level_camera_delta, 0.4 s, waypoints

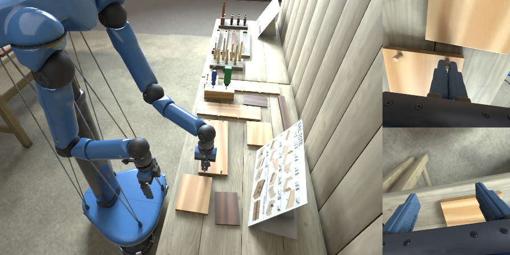R -161 874 564, 12 99 -3, 17 1 99, 94. L 60 951 714, 0 100 -1, -99 0 17, 6. Base. Camera 993, 0 69 72, 100 1 0

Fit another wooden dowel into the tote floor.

R501500500 L499520501500500500494 B500500500
